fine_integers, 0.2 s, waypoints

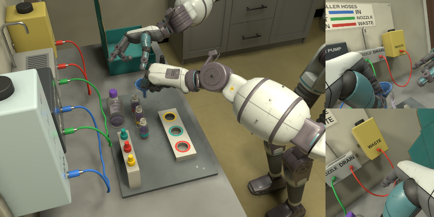R 730 -164 198, 57 65 -50, 75 -66 0, 78, tips 21 -5 154, 24 123 155, 7 64 122. L 694 14 211, 29 -53 -80, -86 22 -46, 0, tips 21 -46 153, 25 -62 154, 9 -55 78. Base. Camera 890 853 901, -20 -71 -67, -96 29 -2
72977,-16445,19782,-21967,-10022,-12653,7789,2139,-500,15362,2410,12298,15516,659,6358,12233,69420,1363,21053,16575,-24021,9806,0,2089,-4574,15338,2540,-6196,15434,899,-5541,7847,0,0,0

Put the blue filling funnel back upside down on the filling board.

72949,-16473,19690,-22060,-10039,-12612,8504,2140,-1378,15226,2172,12971,15315,838,5455,9288,69397,1390,21057,16575,-24021,9806,13,2234,-5707,15046,2665,-5232,15106,901,-5460,7891,-19,24,4
